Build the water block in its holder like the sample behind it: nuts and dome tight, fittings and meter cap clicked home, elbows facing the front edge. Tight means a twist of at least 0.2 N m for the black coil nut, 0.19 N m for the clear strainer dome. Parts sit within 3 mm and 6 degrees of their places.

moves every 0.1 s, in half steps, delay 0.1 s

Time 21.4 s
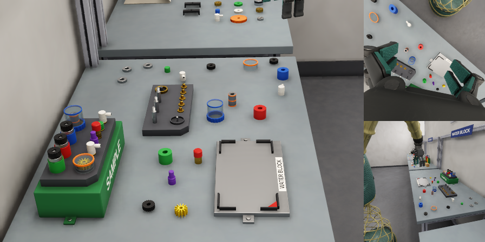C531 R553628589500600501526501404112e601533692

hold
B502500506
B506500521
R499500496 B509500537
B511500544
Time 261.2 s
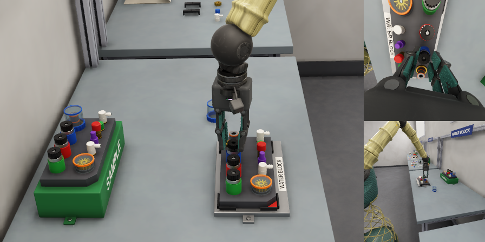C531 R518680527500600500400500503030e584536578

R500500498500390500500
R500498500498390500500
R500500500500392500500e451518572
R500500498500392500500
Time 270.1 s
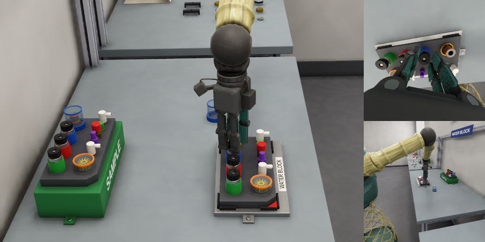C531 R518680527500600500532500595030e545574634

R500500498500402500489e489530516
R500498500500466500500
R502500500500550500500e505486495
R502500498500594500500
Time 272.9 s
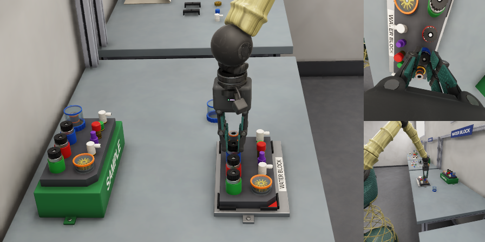C531 R518680526500600499406501534023e587536574

R499502504504608501500
R499502504504580499500
R499502504502536500500
R499502504502508500500
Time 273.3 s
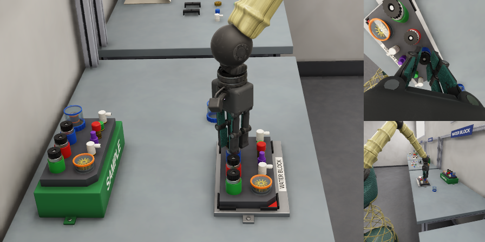C531 R518680526500600499439501580023e594537563

hold
R500500500500500500500
hold
hold
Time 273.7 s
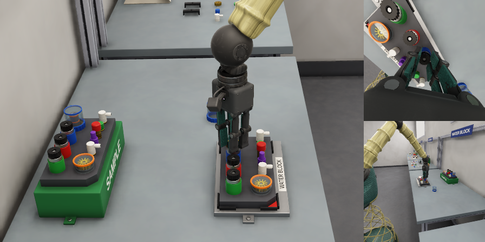C531 R518680526500600499441501580023e594537563

hold
hold
R500500500500500500500
hold
hold
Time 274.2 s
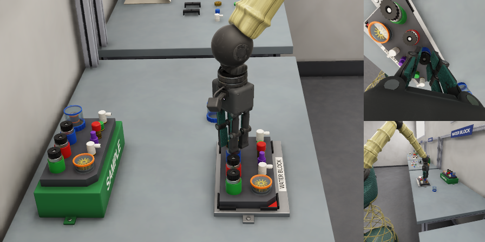C531 R518680526500600499441500581023e594537562

hold
R500500500500500500500
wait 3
R500500502500450500510
R499502504500402500507
R499502504500388500500e449496569
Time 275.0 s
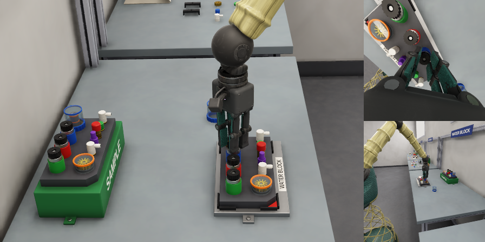C531 R518681527500600500416500555031e590537568

R500500500500390500500
R502498498500392500500
R502500498500392500500e451508570
R500500498500390500500
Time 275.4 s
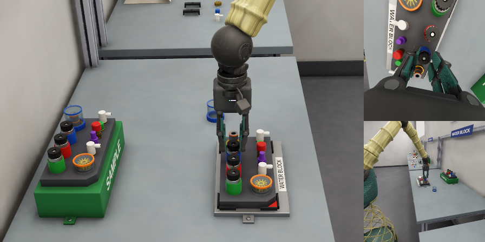C531 R518681527500600500401500485031e580537582

R500500500498390500500
R502500498498392500500e451520570
R502498498500392500500
R500498500500392500500e454528566
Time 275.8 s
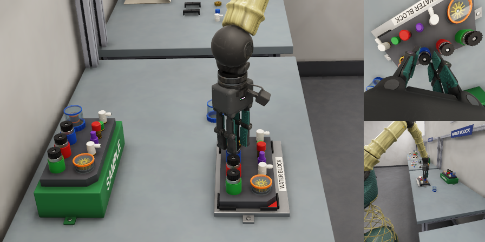C531 R518681527500600500444500417030e570541597

R500502500500392500500
R500500500498390500500
R502500498500390500500e459540561
R500500498500392502500
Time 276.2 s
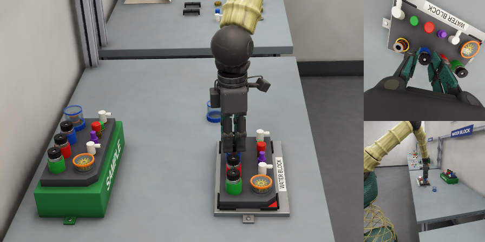C531 R518681527500600500524500403030e561548611

R500500500498392500500
R500498500498390500500e466542550
R500500500500390500500e466546546
R500500500500392502500
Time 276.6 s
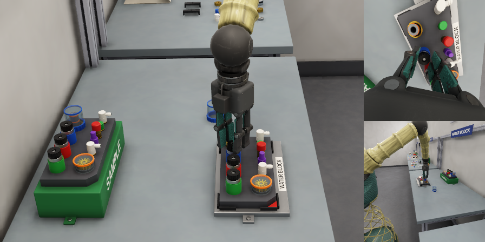C531 R518681527500600500588500452030e554558621

R500502498500392502500e474544538
R502500498500390500500
R502500500500390500500
R500500500498392500500e482538529
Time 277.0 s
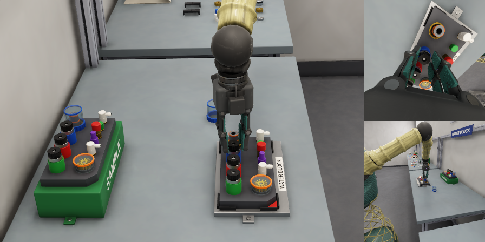C531 R518681527500600500591500542030e549566628

R502500498498392500500e480544529
R500500500500392502500
R500500500500394502500e486534520
R502498498500396500500
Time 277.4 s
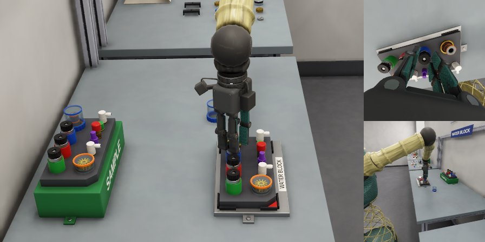C531 R518681527500600500542500591030e545574634

R500500500500402500488e489532516
R500500500500466502500
R502502498500550500500
R502502498500594498500e509474485
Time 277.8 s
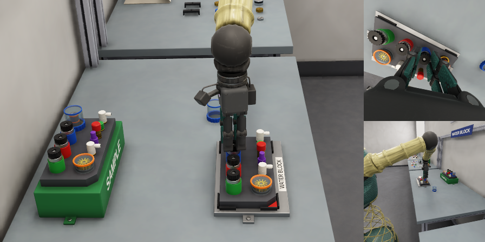C531 R518681527500600500501500600024e545576634

R502502498500606498500
R502502500500608500493e514468482
R502502500500606500504
R502502500500606498500e515466474
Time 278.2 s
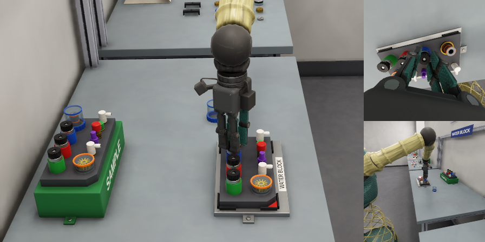C531 R518681527500600500572501570024e547569631

R502502500502608498500
R502502498502608498500e519462467
R502502498502610498500
R502502500500610498500e523462464
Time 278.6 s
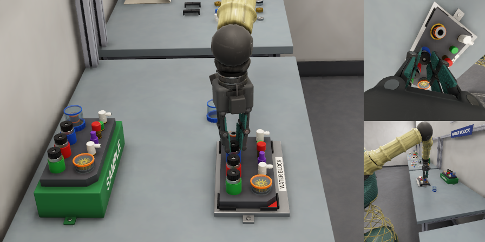C531 R518681527499600500600501496024e552561624

R502502500500610498500
R502502500500610498500e527462456
R502502500502610498500
R502502500502610498500
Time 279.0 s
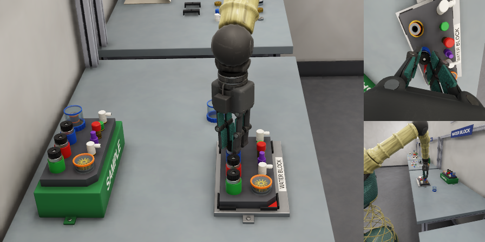C531 R518681527499600499564500423024e558551615

R500502500500610498500e533464447
R500502500500608498500
R500502500502608498500e538468440
R500502500502610498500
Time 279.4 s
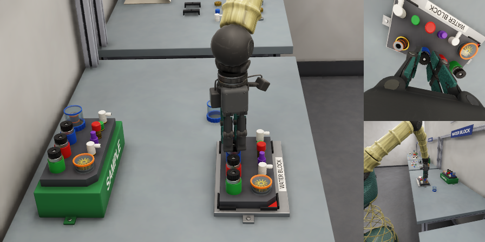C531 R518681527500600499487499401024e566544603

R500502500502610498500
R500502502502610498500e546476432
R500502502502610500500
R500502502504610501500e547484430
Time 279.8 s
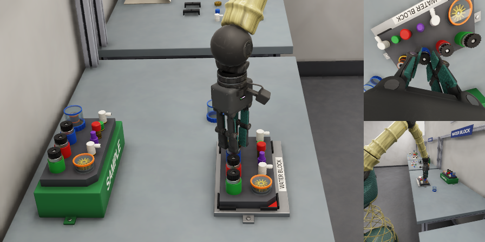C531 R518681526500600499418499443024e576538589

R500502502504610499500
R500502502502608498500
R500502502502608500500
R499502504504610501500e547502426
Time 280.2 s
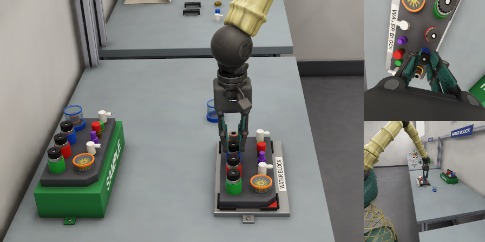C531 R518681526500600499402500522024e586536574

R499502504504610499500
R499502504502584498500
R499502504502540500500
hold
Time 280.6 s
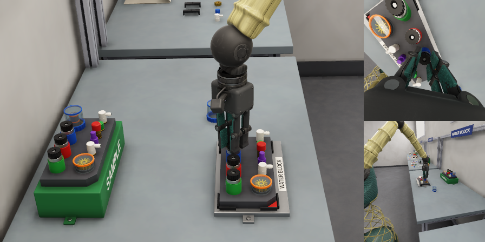C531 R518681526500600499438501579024e593537564

hold
R500500500500500500500
hold
hold
